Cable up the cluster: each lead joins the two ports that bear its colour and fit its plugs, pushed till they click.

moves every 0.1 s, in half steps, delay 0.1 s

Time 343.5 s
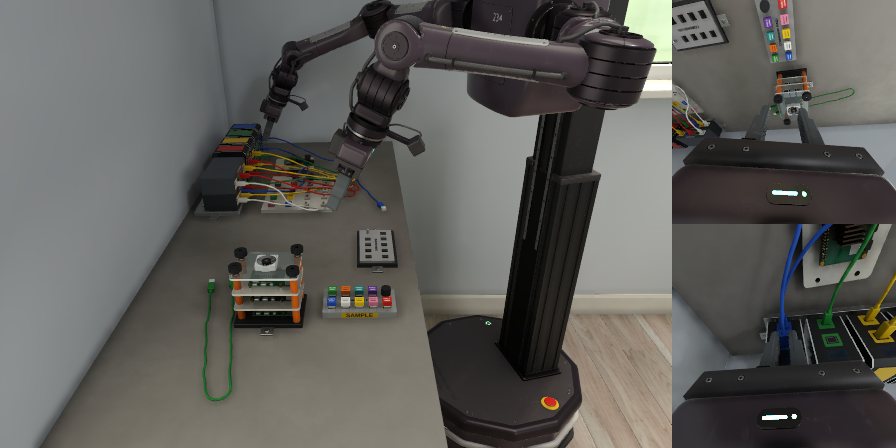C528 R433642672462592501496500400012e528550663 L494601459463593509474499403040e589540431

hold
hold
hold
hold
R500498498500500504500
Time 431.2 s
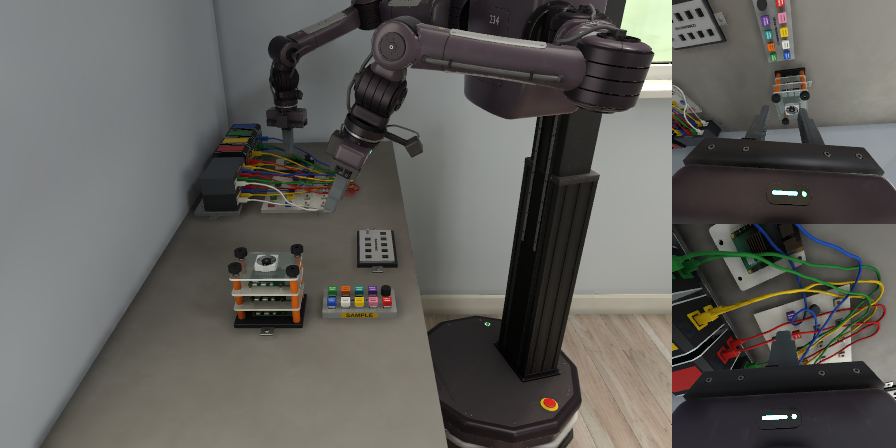C528 R457639622500600498598500482000e520542653 L493601458463593509474499403040e589541429

R495546507504480500500
R500552502
R502548500
R502538502500500502500e492514483
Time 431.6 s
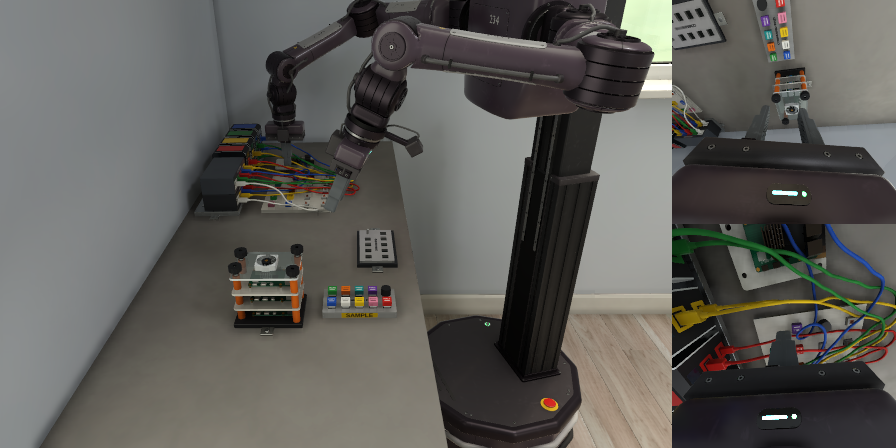C528 R456650623500600500600500491000e518547649 L493601458463593509474499403040e589541429

R504530500
R504526500
R502524500
R502520500
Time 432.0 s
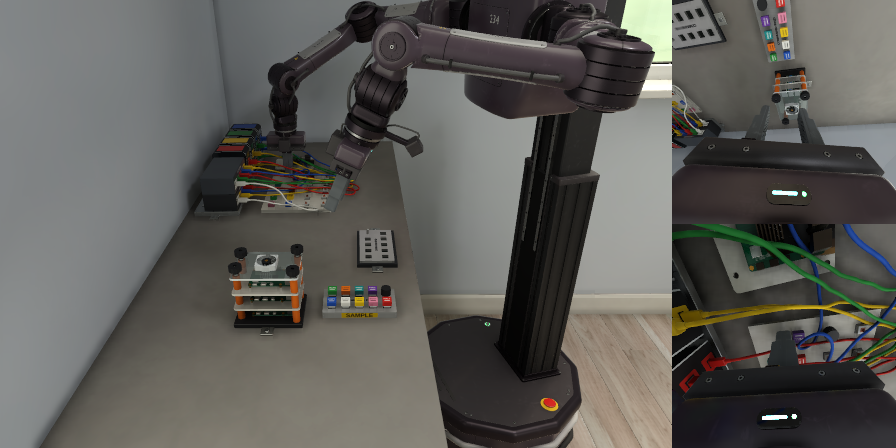C528 R456655623500600500600500491000e517549648 L493601458463593509474499403040e589540429

hold
R502502500
hold
hold
R504496502500506500500
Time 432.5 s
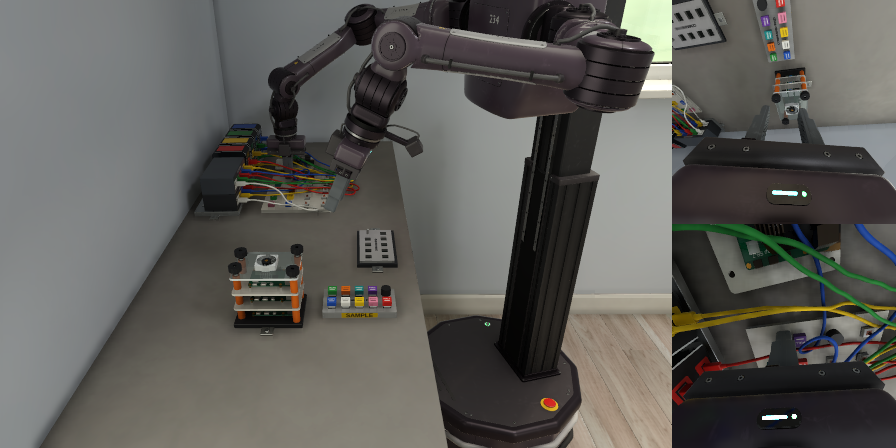C528 R456658622500600500600500491000e517550647 L493601458463593509474499403040e589540429

R506496501500512500500
R508496501498520500500
R508498501498526500500
R506498503500532500500
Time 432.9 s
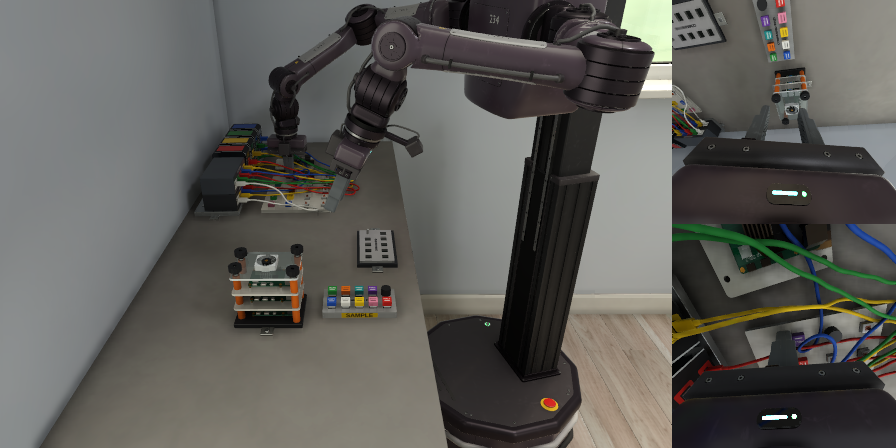C528 R457657622500600500598500482000e518551648 L493601458463593509474499403040e589540429

R507500505500538500500
R507498505500540500500
R509498505500540498500
R507498505500540500500
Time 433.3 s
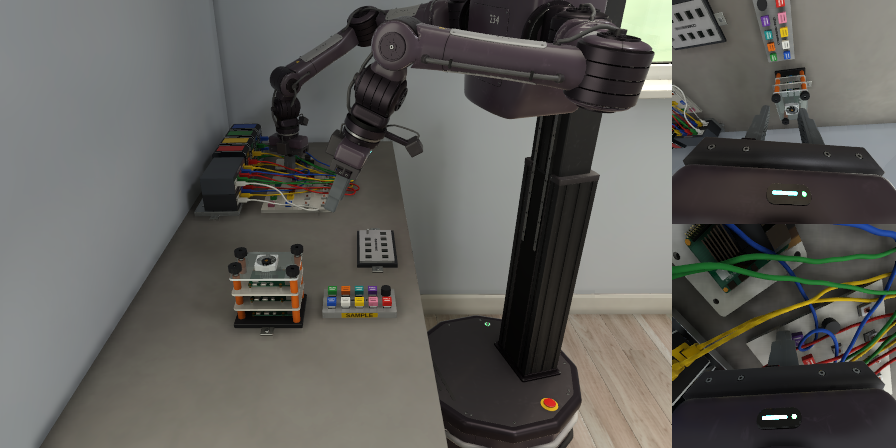C528 R458657623500600500590500456000e519552650 L493601458463593509474499403040e589540429

R509498505500540500500
R509498505500540500500
R508500503500540500500
R508500501500538500500
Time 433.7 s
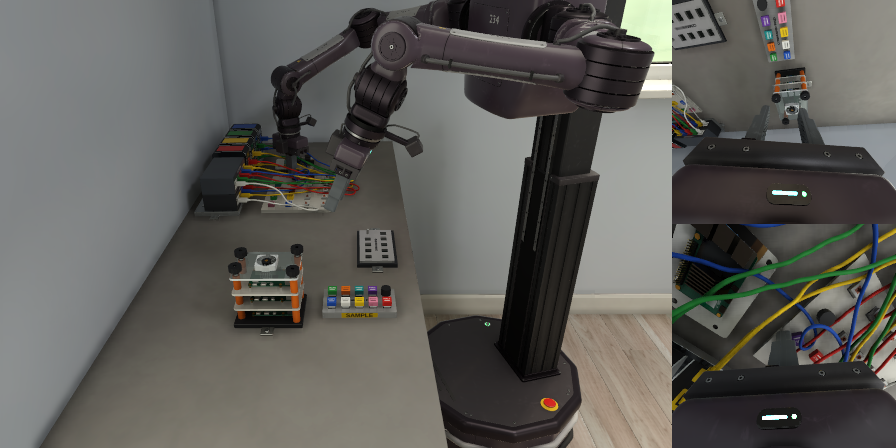C528 R459657625500600500572500430000e520554651 L493601458463593509474499403040e589540429

R508498503500538500500e498502498
R508498503498540500500
R508498501498540500500
R510498501500540500500
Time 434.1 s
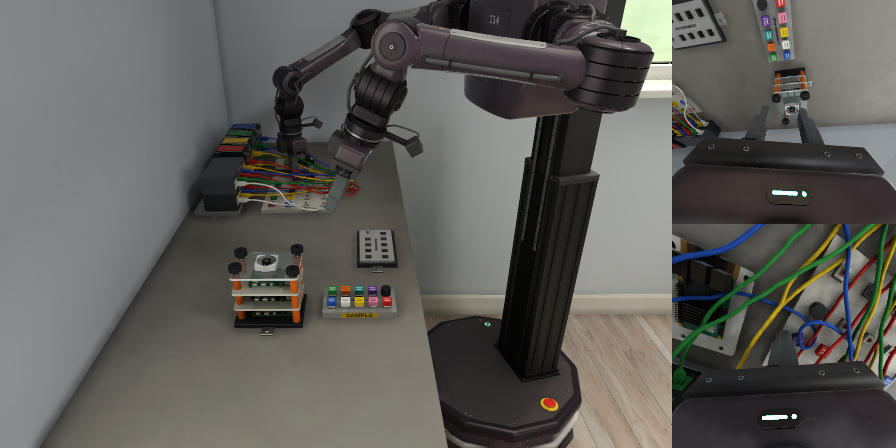C528 R460657625500600500548500412000e521554653 L493601458463593509474499403040e589541429

R510498501500540500500
R508498501500540500500
R510498499500540500500
R510498499500540500500
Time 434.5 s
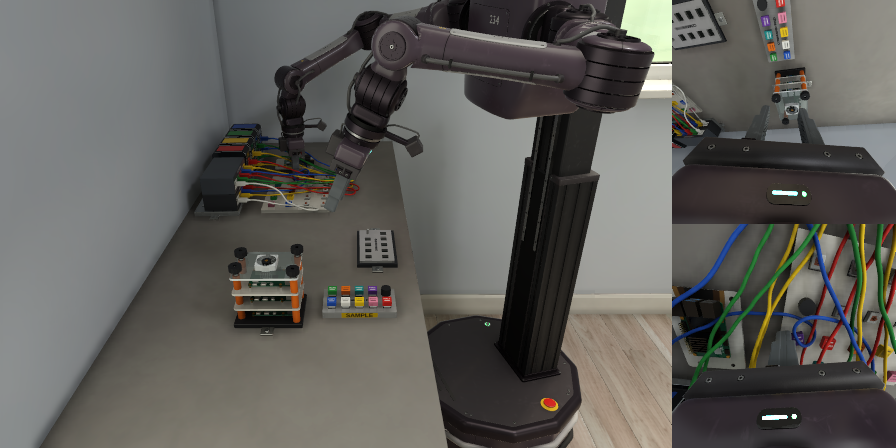C528 R462657625500600500518500402000e523556655 L493601458463593509474499403040e589541429

R508498499500540500500
R510500499500540500500
R508500497500536500500
R504498498500522500500
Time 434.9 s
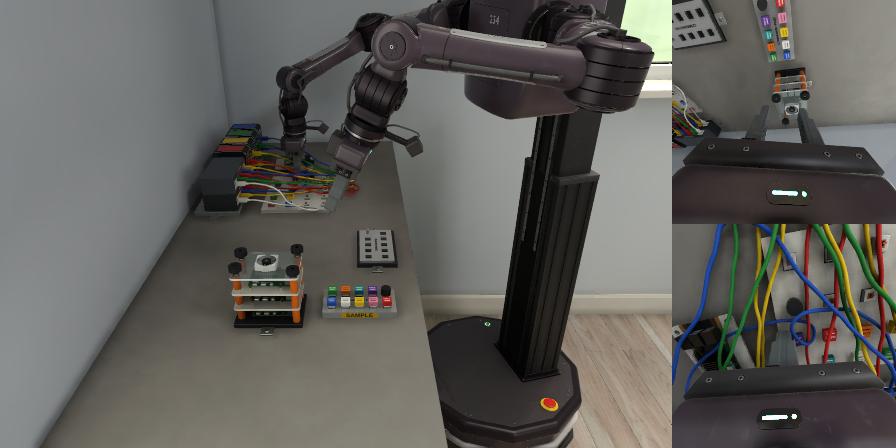C528 R464658625500600500484500401000e524558656 L493601458463593509474499403040e589541429

Re495498492
R502498500
hold
hold
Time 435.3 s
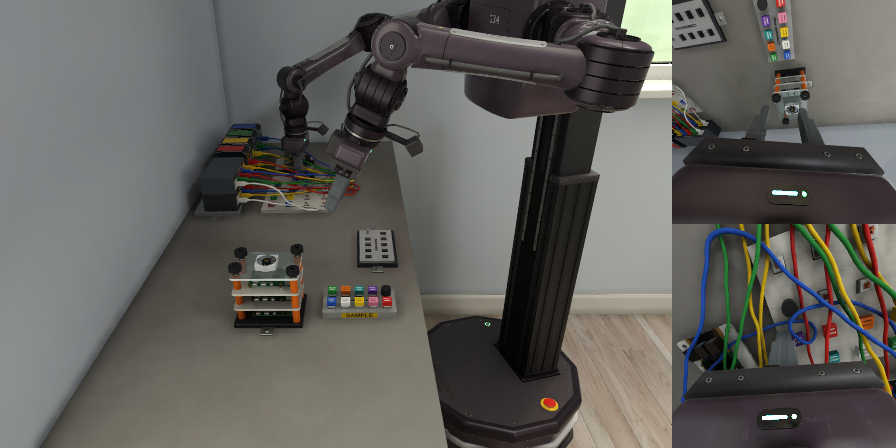C528 R464657625500600500477500403000e524557656 L493601458463593509474499403040e589540429

hold
R503492506
R501484510
R501472510
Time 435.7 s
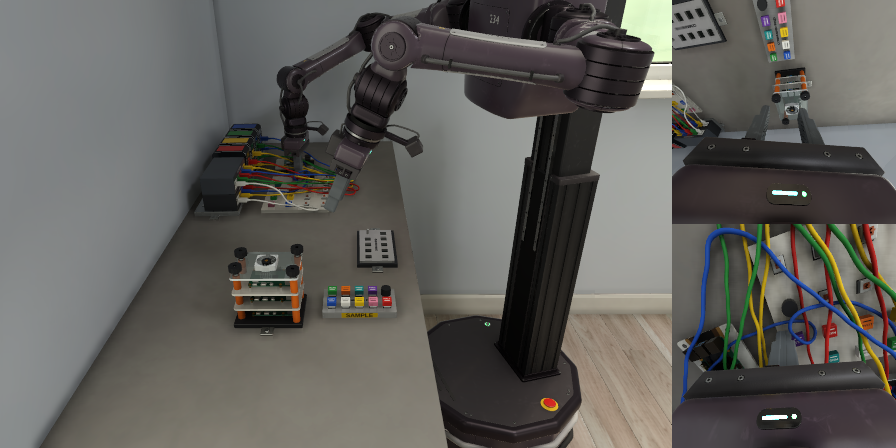C528 R464656625500600500477500403000e525557657 L493601458463593509474499403040e589540429

R503462506
R502454502
R502450502
R502446500
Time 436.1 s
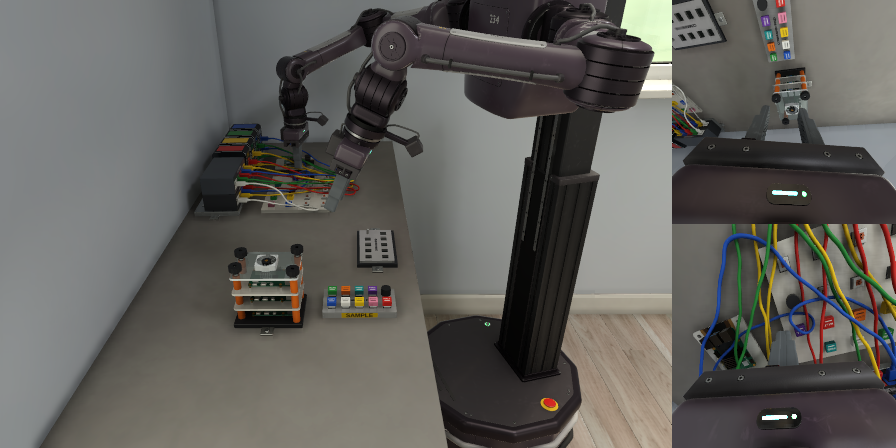C528 R464649627500600500477500403000e525554659 L493601458463593509474499403040e589540429

R504446500500500500540e500476504
R506446495500498502540e498470504
R511446491500496504540e503472508
R523450475501490508540e514476517
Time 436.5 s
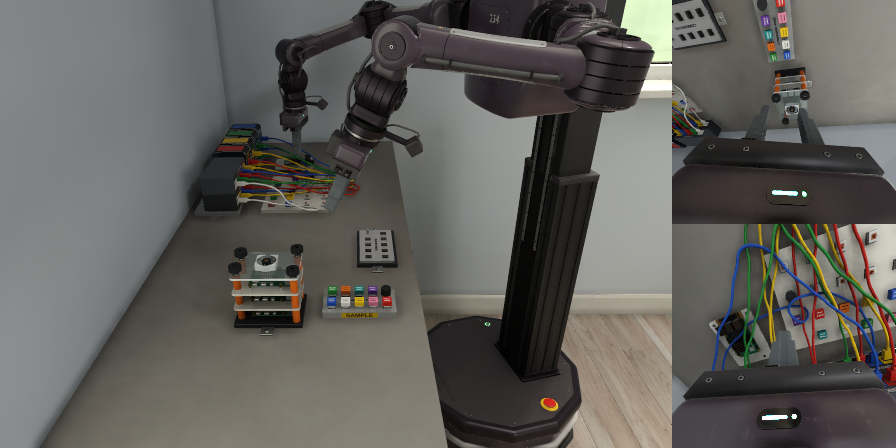C528 R464638626499600500478500402000e527548661 L493601458463593509474499403040e589540429

R534454460502486514540
R539456455504484516540
R537454454502484516537
R537456454502484516500
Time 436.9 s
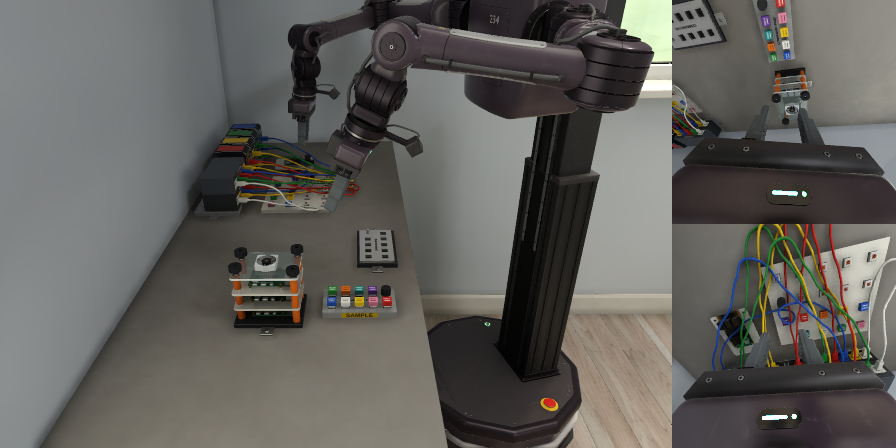C528 R470627619490599501488500401047e531544666 L493601458463593509474499403040e589541429

R535458456502484516500
R528466465500486514500e505486506
R521476476499490508500e504482502
R513486489498494504500e498490498
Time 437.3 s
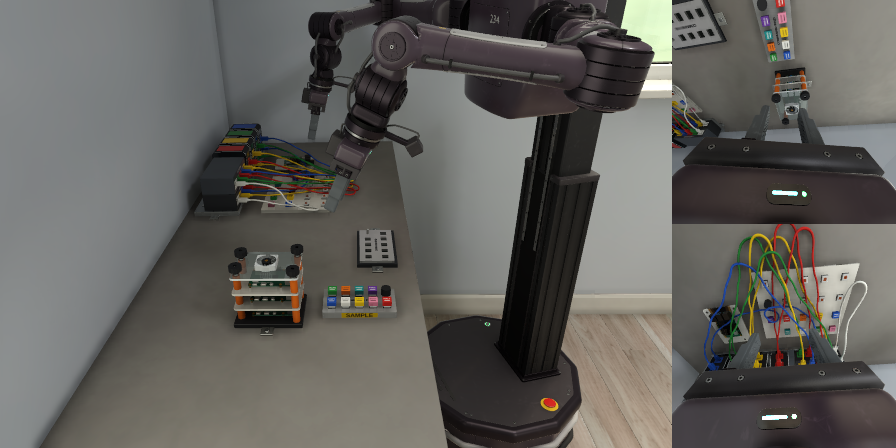C528 R478618609477597500500500400070e535541669 L493601458463593509474499403040e589540429

Re498498498
R502500500500500500500
hold
hold
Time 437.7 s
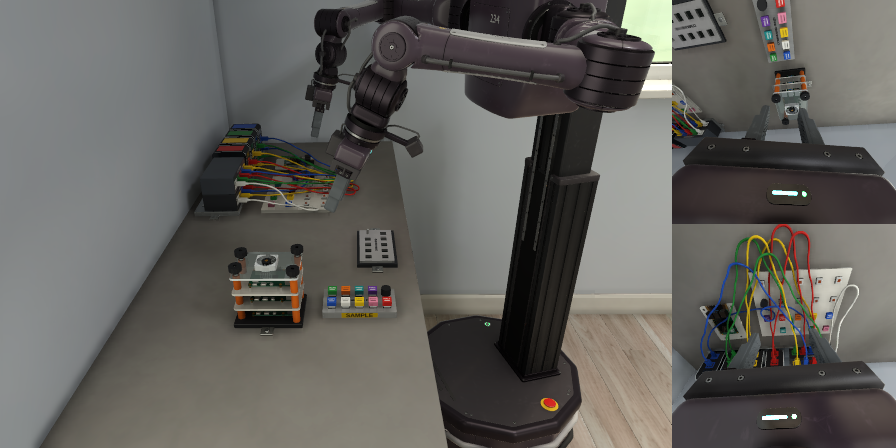C528 R479617607476597499502500400070e535541669 L493601458463593509474499403040e589540429

hold
R502498502
hold
hold
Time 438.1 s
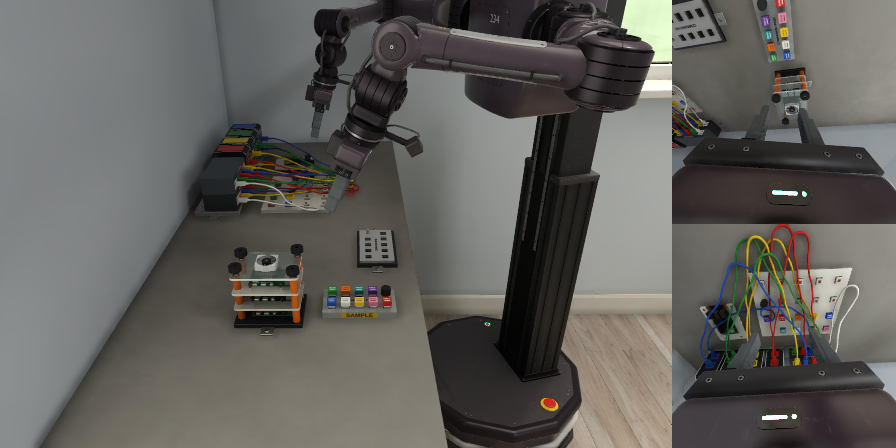C528 R479617607476597499502500400070e535541669 L493601458463593509474499403040e589540429

hold
hold
hold
hold
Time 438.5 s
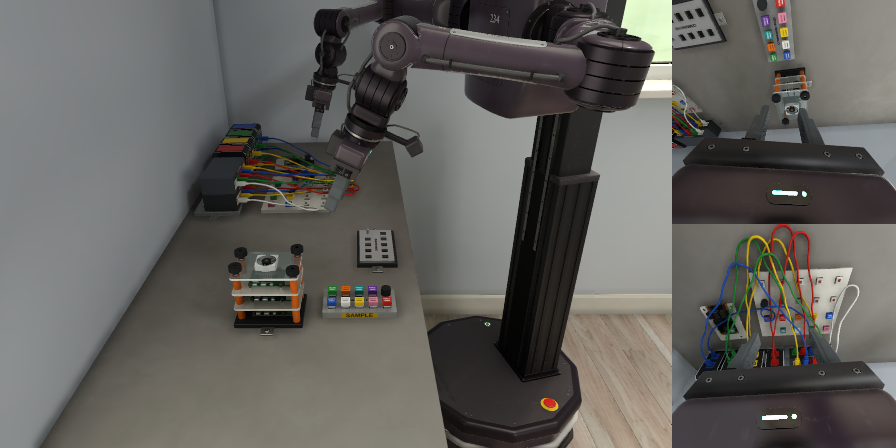C528 R479617608476597499502500400070e535541669 L493601458463593509474499403040e589540429

done
